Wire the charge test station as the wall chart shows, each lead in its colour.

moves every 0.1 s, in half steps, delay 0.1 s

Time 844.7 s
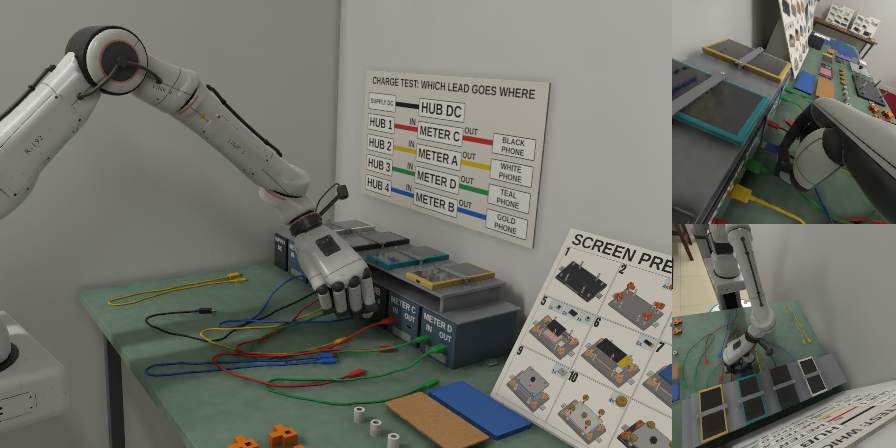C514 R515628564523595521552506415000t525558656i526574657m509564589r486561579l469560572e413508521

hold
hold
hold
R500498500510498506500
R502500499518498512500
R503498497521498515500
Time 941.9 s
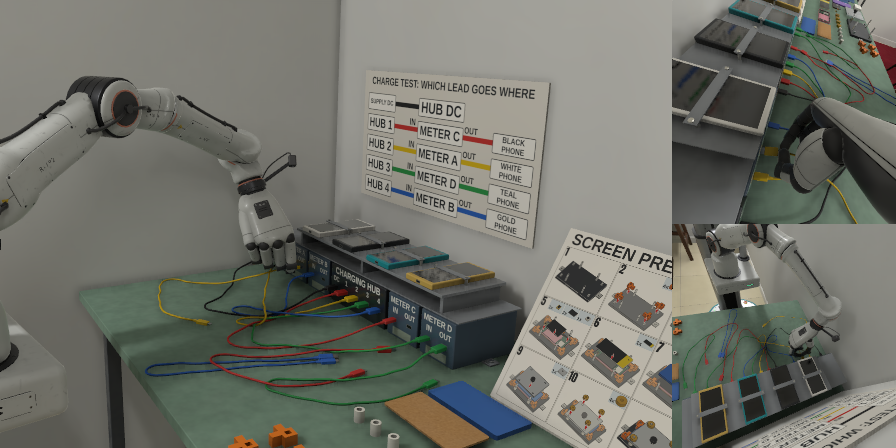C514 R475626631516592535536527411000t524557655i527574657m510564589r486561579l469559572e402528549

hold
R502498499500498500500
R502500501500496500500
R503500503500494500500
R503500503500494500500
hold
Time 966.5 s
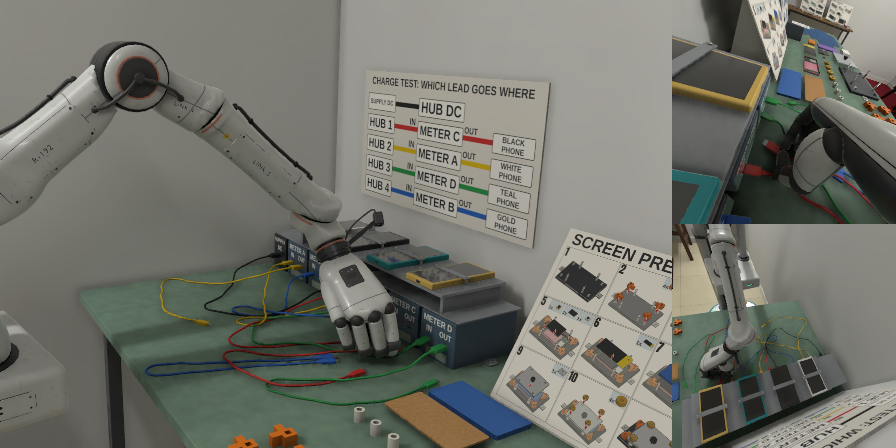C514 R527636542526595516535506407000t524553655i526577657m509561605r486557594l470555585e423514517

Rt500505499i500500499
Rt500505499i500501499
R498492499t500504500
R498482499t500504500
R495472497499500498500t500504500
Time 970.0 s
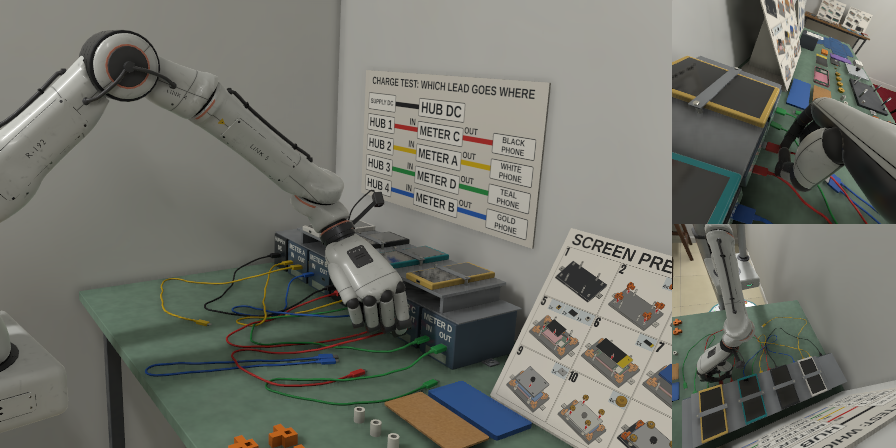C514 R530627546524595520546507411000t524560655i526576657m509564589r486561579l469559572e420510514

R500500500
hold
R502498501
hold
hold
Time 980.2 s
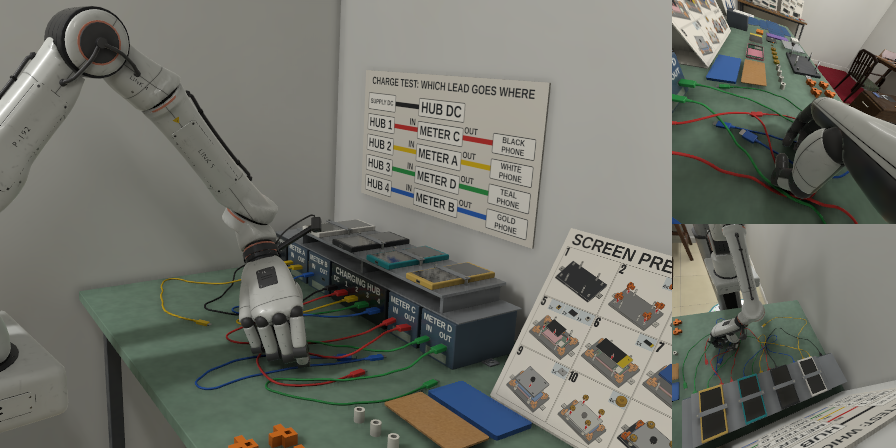C514 R491636531530595503510500401005t525547655i525586656m509561605r486557594l470556585e408502516

hold
R500502500t500504500i501495500
Rt499503500i500495500
hold
Rt500503500i500495500
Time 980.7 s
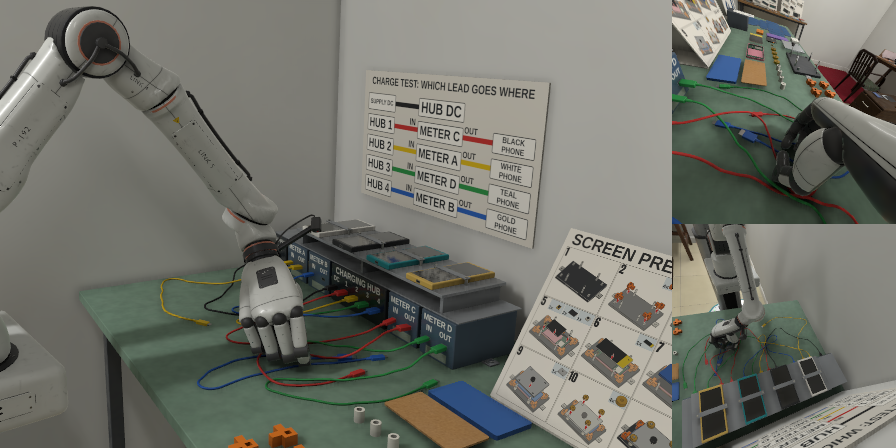C514 R491636531530595503510500401000t524553655i526579657m509561605r486557594l470556585e408502516

Rt500504500i501495500
Ri501495500
Rt500504500i501495499
Rt500504500i501495499
Ri500496499
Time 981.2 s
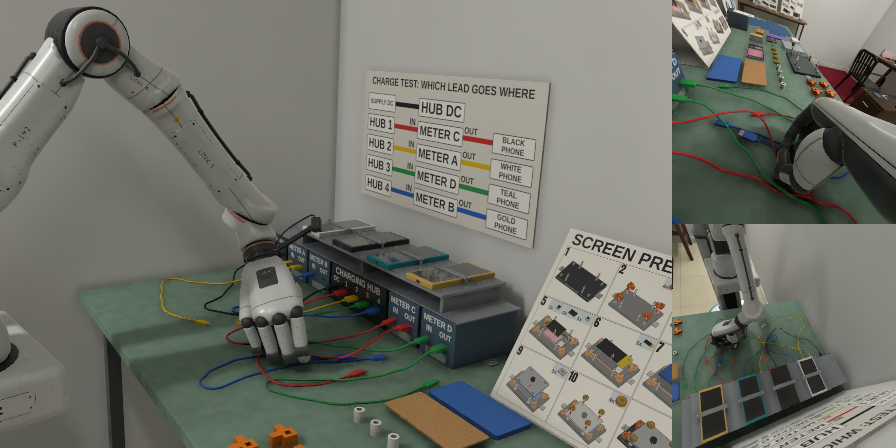C514 R491636531530595503510500401000t525557655i527574657m509561605r486557594l470556585e408502516

Rt500503498i500496498l500500499
Rt501510495i502490494m500500496r500500496l500500497
Rt502517490i503483489m500499495l500500496
Rt503519490i504482488r500500496l501501496
Rm500500495r500500496l501501496
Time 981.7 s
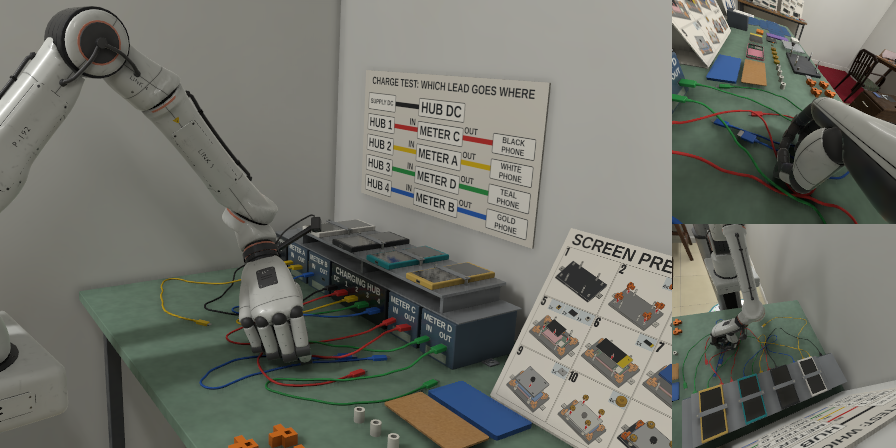C514 R491636531530595503510500401000t525557655i528573657m509561601r486557590l470556581e408502516

Ri503482488m500500495r500500496
R495502497r500501496l500501497
R488498495m500500496r500501496l500501497
R478496494500498500500t503519489m500500496r499501496l500501497
R464496491499494498500m500500496r499501496l500501497
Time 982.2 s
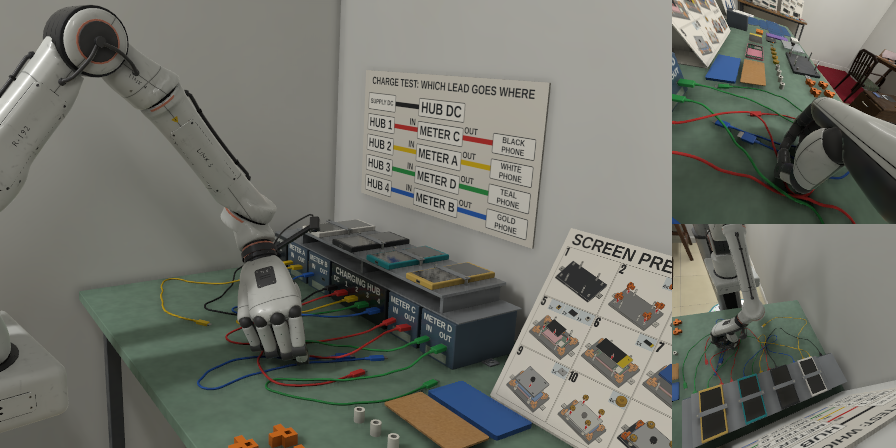C514 R489636531529596503511500401000t524557655i527574657m509561594r486558584l470558576e407501515

R457496489501490498500m500501497r499501497l500501497
R457498489501490498500m500501497r500501497
R456498490500492500500m500502498r500502498
R454498490500494500500m500502498l500500499
R458498491500494500500r499502499
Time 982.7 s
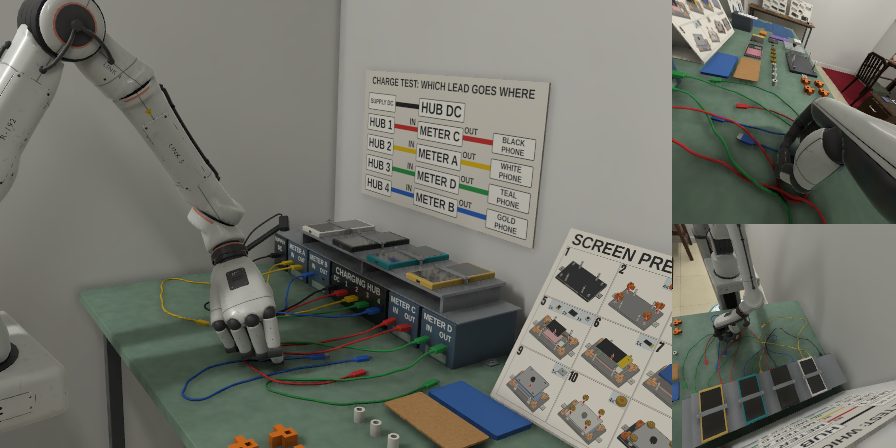C514 R477635528531595506519500402000t524557655i527574657m509563589r486560580l469559573e399495512

R465500493500494500500
R472500495501496502500
R484498496
hold
hold
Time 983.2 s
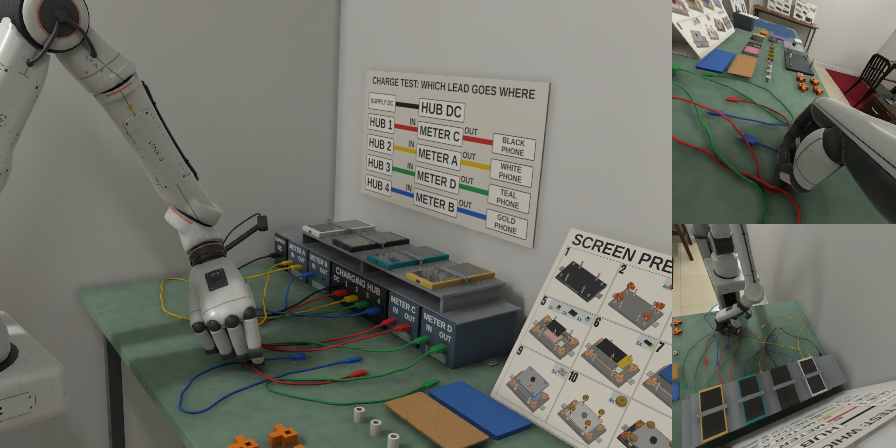C514 R471635527530595507522500403000t524557655i527574657m509564589r485561579l468559572e395493510

R499500498
R499500496
R496500487
R495500476
R494498472
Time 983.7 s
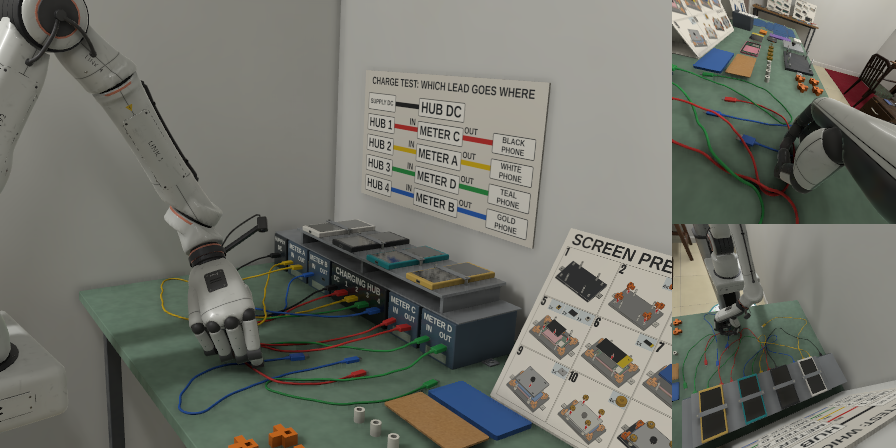C514 R471635526530595507522500402000t524557655i527574657m509564589r485561579l468559572e395493510

R495500474r500501500
R498500484t502513492i503488491m500500503r500499502l501499502
R498500494498500501500t501501497i501501497m500499506r500498505l501498505
Rt500493500i499509499m499498513r500497511l502496508
Rt500491500i499510500m499499508r500498507l501498509
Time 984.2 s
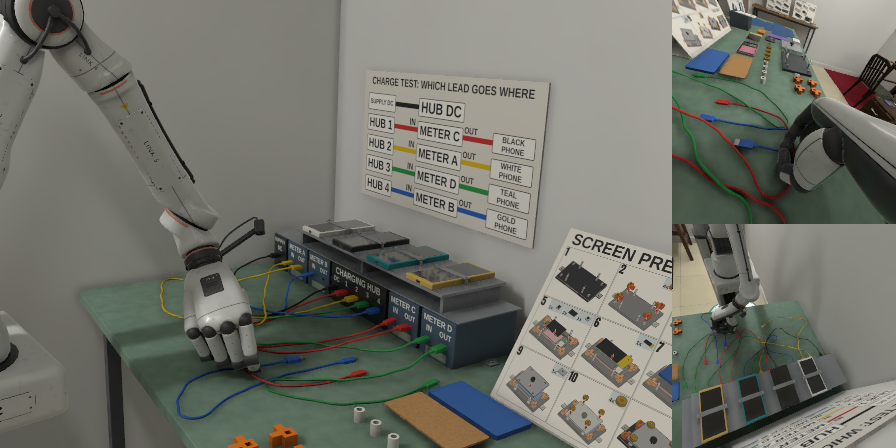C514 R470636522530595507522500402000t525557653i527576655m509562596r486558585l469557577e395492508

R499498498i498509501
Rt500497501i499503501m500500503r500500503l500500504
Rm500500503
R499496498m500500503r500500503
R499486498m500500503r500500503
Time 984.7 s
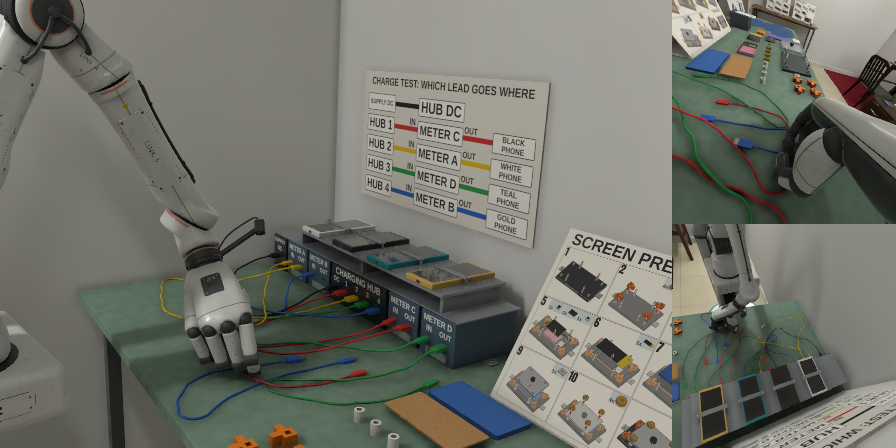C514 R470635522530595507522500402003t524549655i525585657m509562602r486558592l469555584e395492508

R499474498m500500503
R500466500
R500466500
R498478499
hold
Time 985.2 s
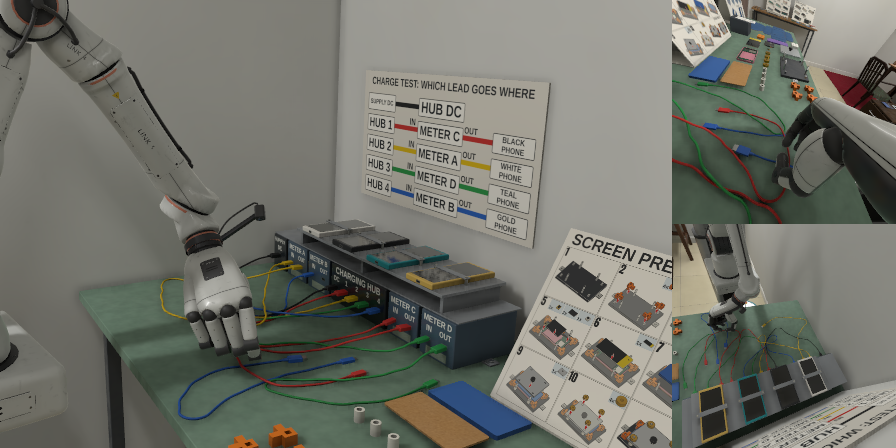C514 R470628522530595507522500402003t524549655i525585657m509562605r486557594l469555585e391489504

hold
hold
hold
hold
R517506510502498499500
R536512519502496501500
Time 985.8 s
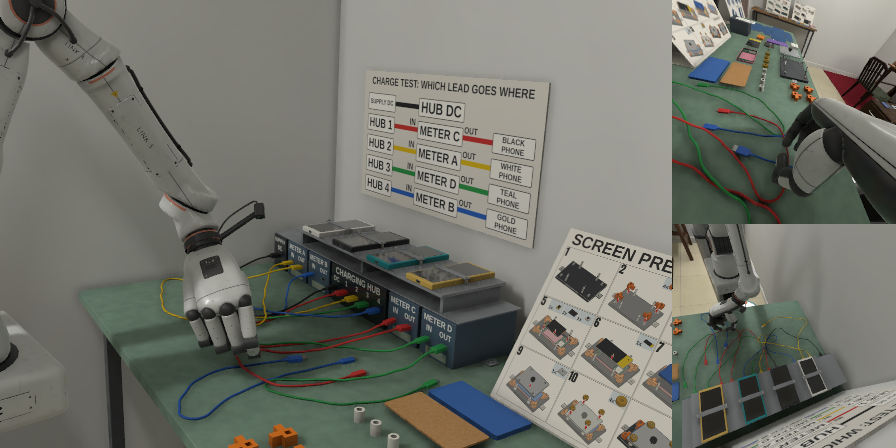C514 R470628522530595507522500403003t524549655i525585657m509562605r486557594l469555585e390489503

R546514522503496503500
R544514523505496503500
R534518517
R524520512502498499500
R512520505
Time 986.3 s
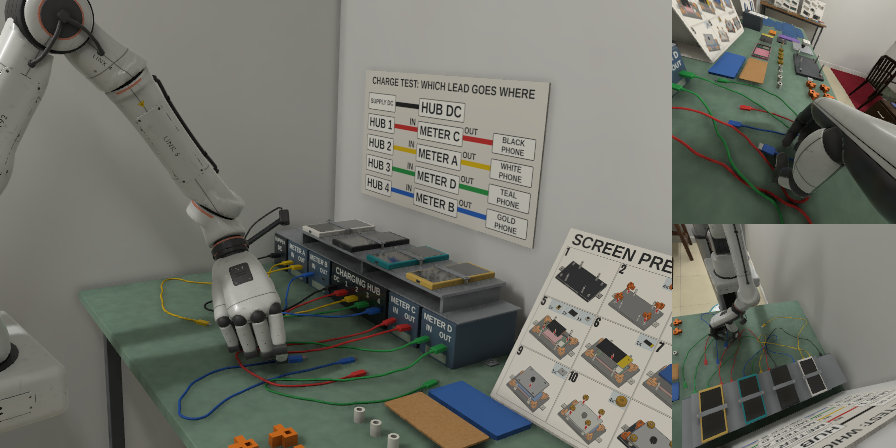C514 R481633528527596510525503403003t524549655i525585657m509562605r486557594l469555585e398493508

R502516501
R498508501
R498502499
hold
hold
R496502499t500500499
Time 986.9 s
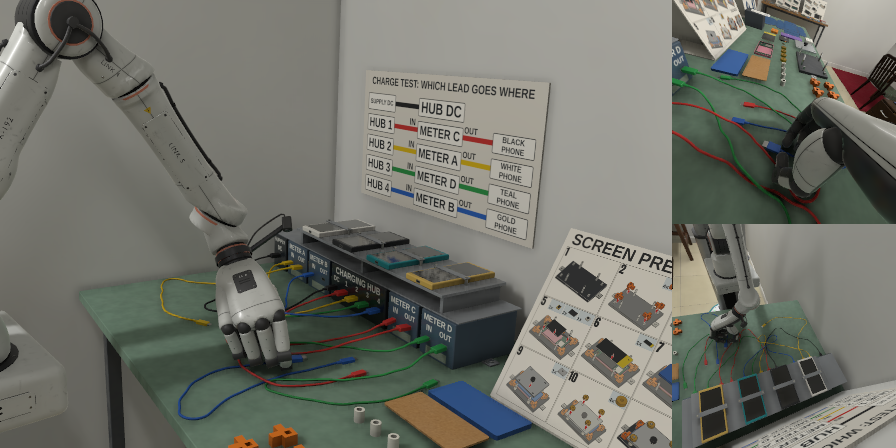C514 R482636529528595511526503403002t525549655i525584657m509562605r486557594l469555585e401495510

Rt500502500i501497500
Rt500505500i501495500
R498502499
Ri500495500
Rt500502498i500496498r500500499
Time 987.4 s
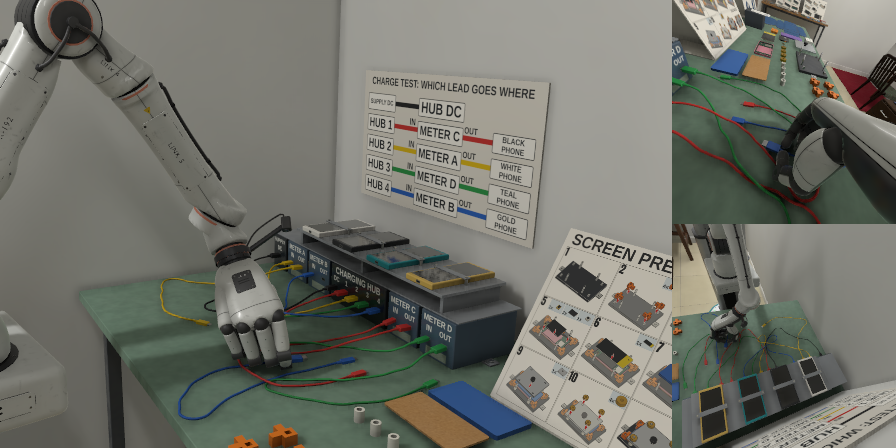C514 R482636529528595511526503403000t525553655i526581657m509562605r486557594l469555585e400495510

Rt501509495i502490495m500500496r500500496l501501497
Rt502516492i503484491m500499495l501501496
Rt502515493i503486492m500500495r500500496
Rt501511495i502490495m500500495r500500496l501501496
Rt500507497i500493497m500500496r500500496
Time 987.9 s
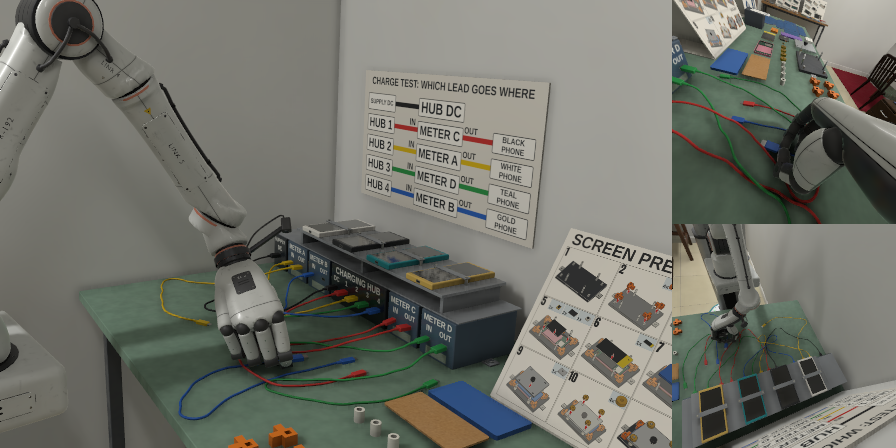C514 R482636529528595511526503403000t527558653i530575655m509561600r486557589l470556581e401495510

Rt498505498i497495498m500500496r500501496l501501497
R498490499t500506497i500494497m500500496r500501496l500501497
R497480497m500500496r500501496l500501497
R495470497i501493497m500500496r500501496l500501497
R493468498501500498500m500501496r500501496l500501497
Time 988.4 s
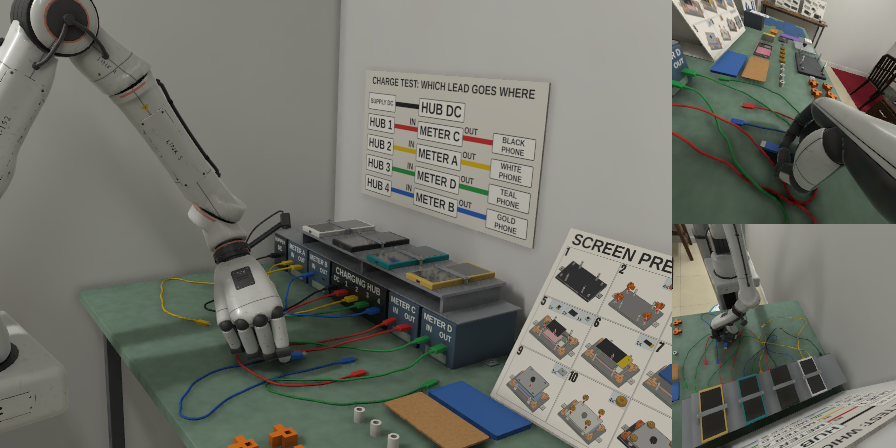C514 R481632528528595511526503403000t525557654i527575656m509561592r486559583l469558575e398493508

R493478498
Rm500502498r499502498
Rt501507497
Rr499502499
hold
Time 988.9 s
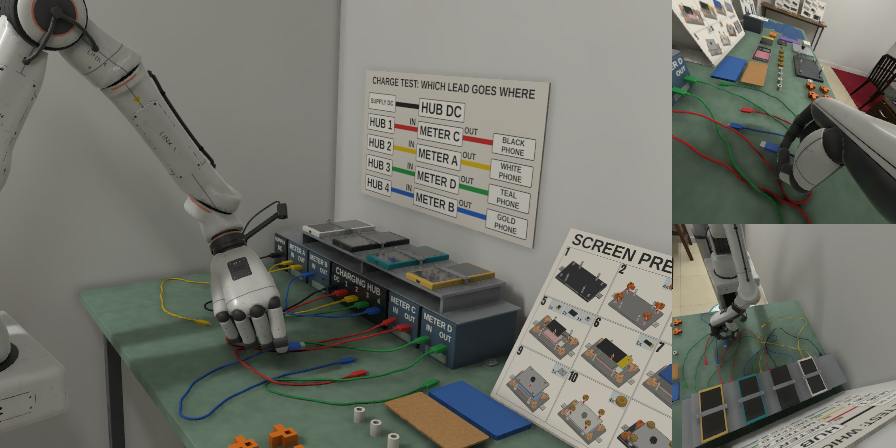C514 R480630528529595511526504403000t525557654i527575656m509564589r485561580l469559573e396492507

R500496500i501493496
R500480508
R500462521t501508496
R499452540500498500500i501492496
R497456557500496500500
R496470574500492500500t501510495i502490495
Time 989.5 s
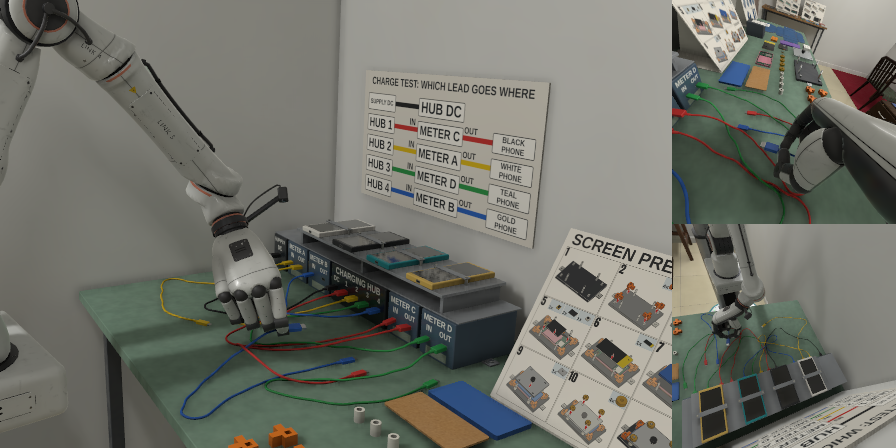C514 R480621537529595512527503404000t525557654i527575656m509564589r485561579l469559573e393491507

R492486583500488500500t501513494i502489494
R491492588500488500500t502514492i503487492
R493492585502488499500t502513493i503488493l500500499
R493496587502488499500t502515492i503486492
R493496587502488499500t501516491i502485490
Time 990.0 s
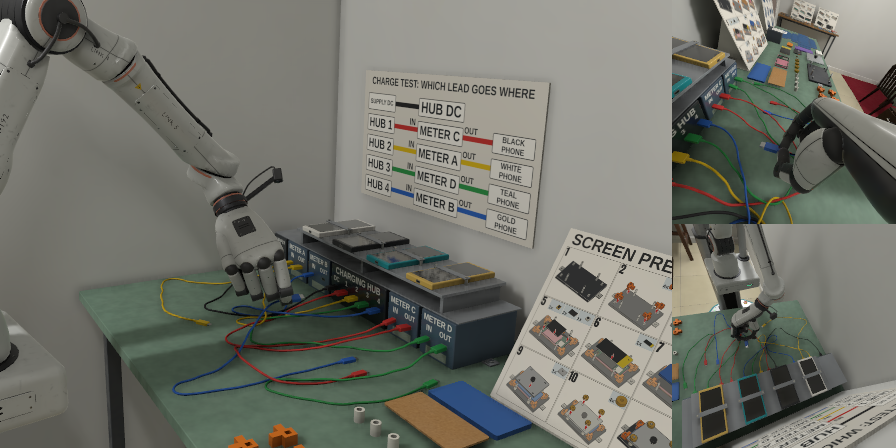C514 R478618561528595514537503407000t527558655i529574657m509564589r485561579l468559572e393495516

R493500587502488501500t501518490i501483489l501500500
R493502587502490501500t502518490
R496504588502490499500
R497506586502490499500
R497506586502490499500
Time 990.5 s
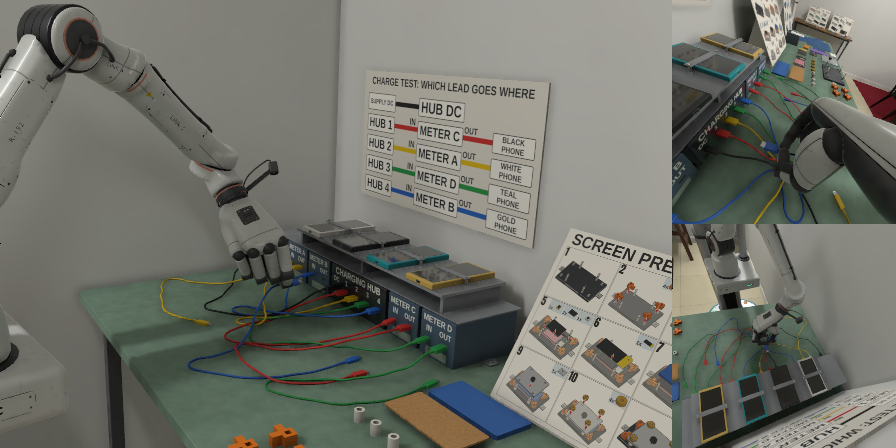C514 R477619586526595516545503411000t525558655i527574657m509564589r485561579l469559572e395503529

R498508584502492499500
R511514578502492499500
R529522565
R538524547
R540522532
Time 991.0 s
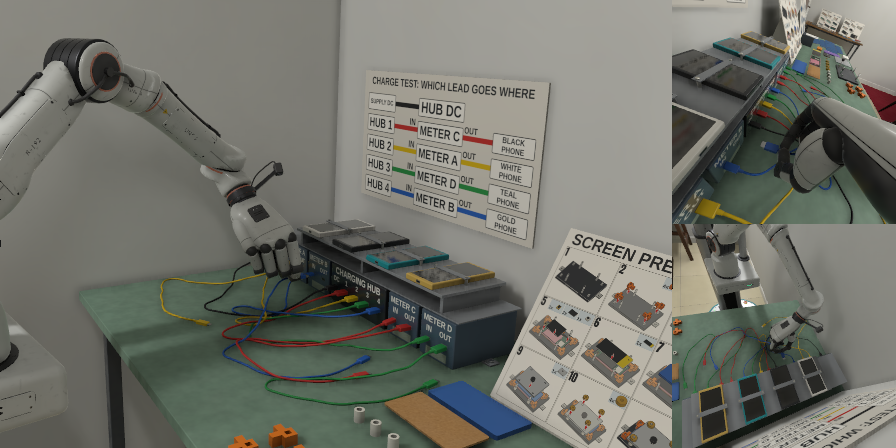C514 R481624606525595517549502413000t525558655i527574657m509564589r485561579l469559572e400516541

R535516519504498499500
R529510513
R516502504
Rt502517491i503484491
Rt501512493i502488493m500501499r500501499
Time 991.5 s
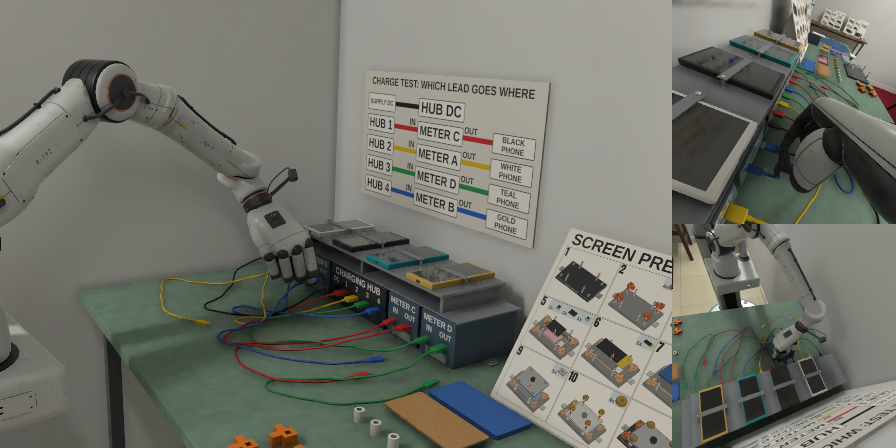C514 R487627610525595518550503413000t525558655i527574657m509564589r485561579l469559572e403521544

R499498498t501509496i502492496l500501499
Rt501509495i502491495
Rl501500500
hold
hold
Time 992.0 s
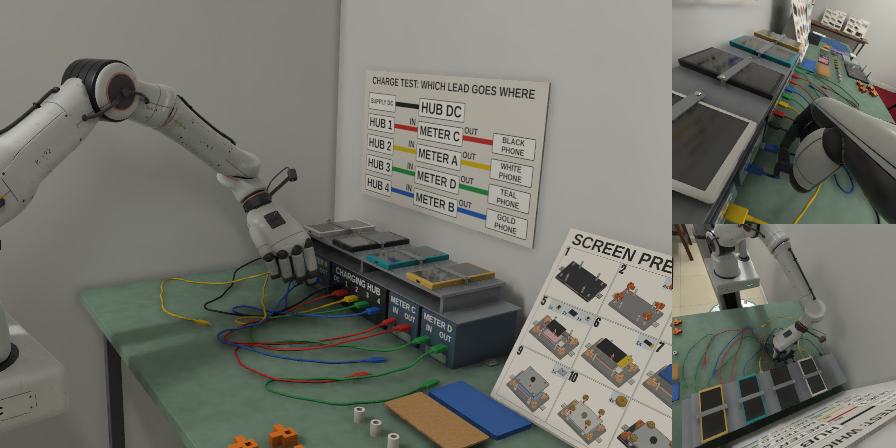C514 R487627610525595518550503414000t525558655i527574657m509565588r486562578l468560571e403521544

Rm500499501
R501498498500498500500
R503496497500492500500
R505496496500490500500
R503496497t501510495
R502500499
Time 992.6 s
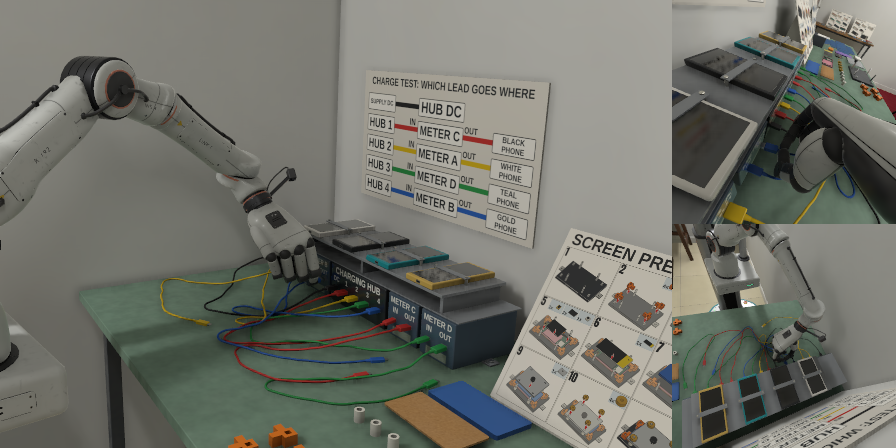C514 R488627610525595519554503416000t525558655i527574657m509564589r486562579l469560571e403519543

R502498499t501509495
R501498498
hold
hold
hold
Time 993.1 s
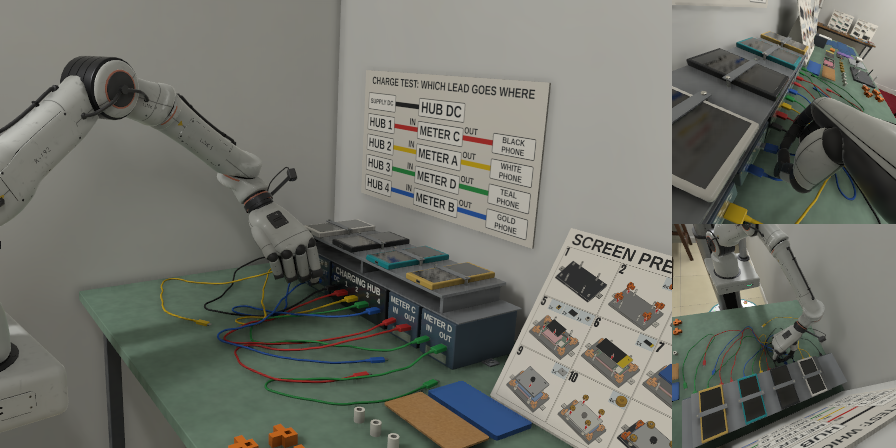C514 R488627610524595519554503416000t525558655i527574657m509564589r486562579l469560571e403520543

R501498498
hold
hold
hold
R501498498
R502500499
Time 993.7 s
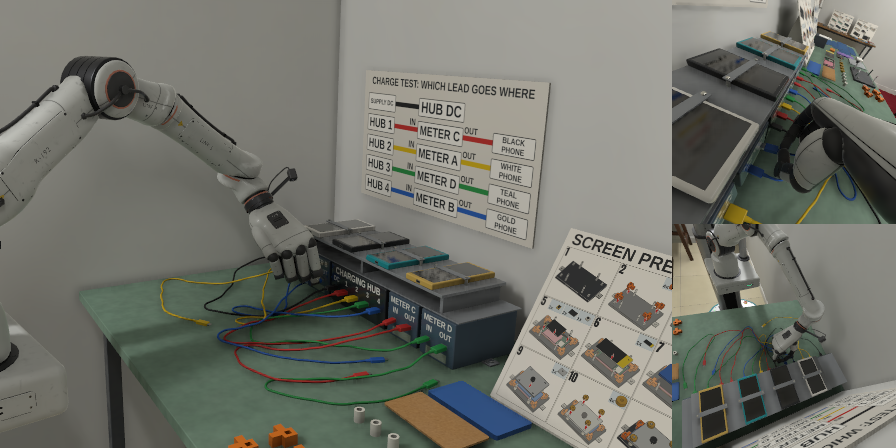C514 R488627610524595519554503416000t525558655i527574657m509564589r486562579l469560571e403520543

hold
R500500500t501510495
R501500502t501512493i502489493r500500501
Rt502514492i503487492
Rt502516491i503485491
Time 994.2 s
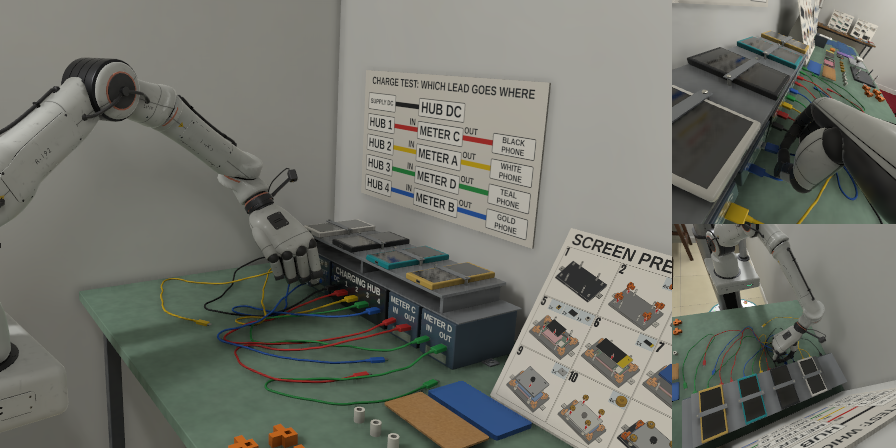C514 R489628610524595519554503416000t525558655i527574657m509564589r486562579l469560572e403520543

Rt501517490i501484490
Rt499519489i498483489
R502498501
hold
R500496500
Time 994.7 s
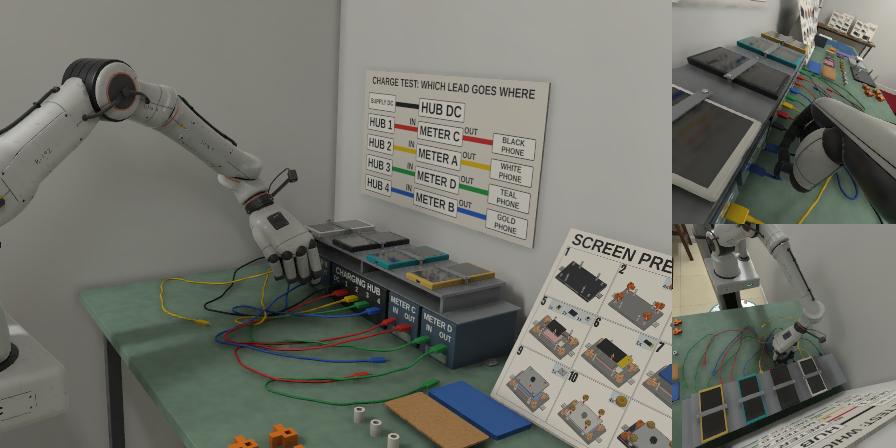C514 R489628610524595519554503416000t525558655i527574657m509564589r486562579l469560572e403521543

hold
hold
R502496501
R503496503502504499500
R504496505
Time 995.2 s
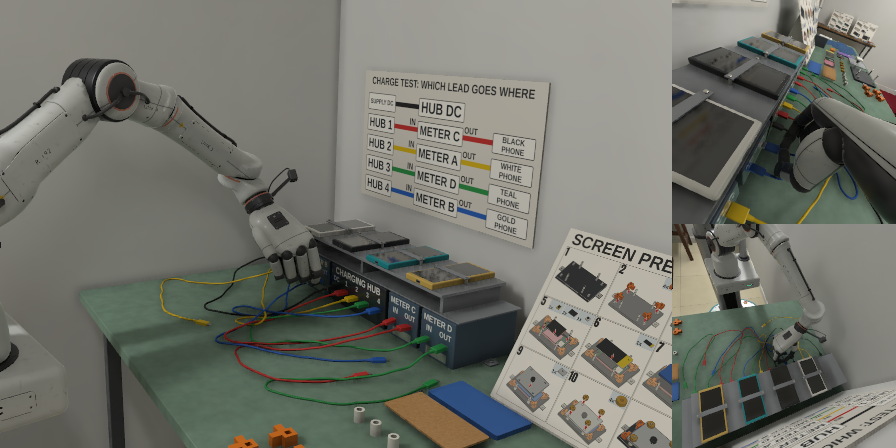C514 R489628610525595519554503416000t524558655i527574657m509564589r486562579l469560572e403521543

R504496505500504500500
hold
R503498503
hold
hold
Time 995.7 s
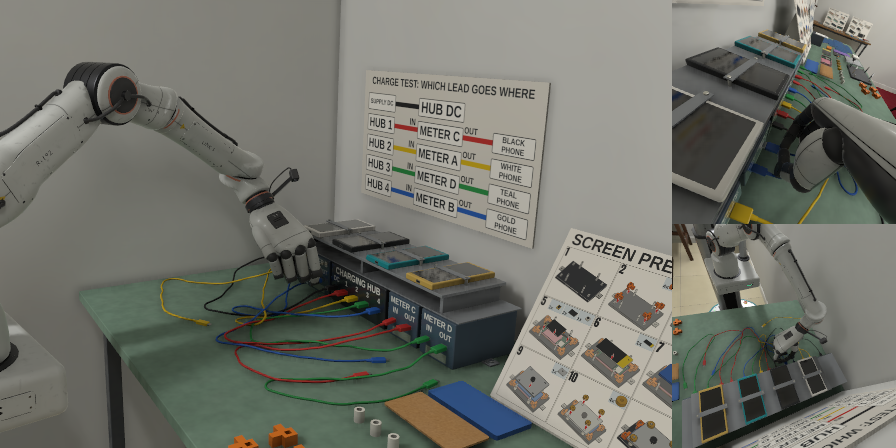C514 R488628611525595519552503414000t524558655i527574657m509564589r486562579l469560572e404522544

R505496503500502500500
R507496504500504500500
R508498506502504499500
R510496506502502499500
R507496504500502500500
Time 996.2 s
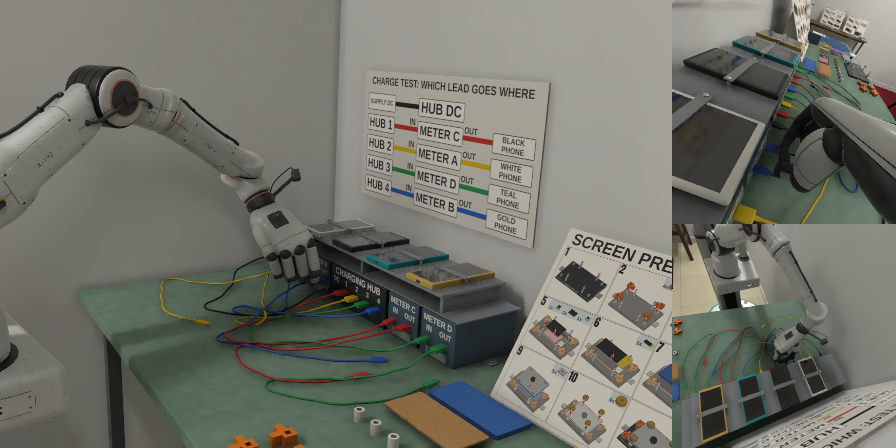C514 R489628611526595518549503413000t524558655i527574657m509564589r486562579l469560572e404524545

hold
hold
hold
R510496506
R512496507
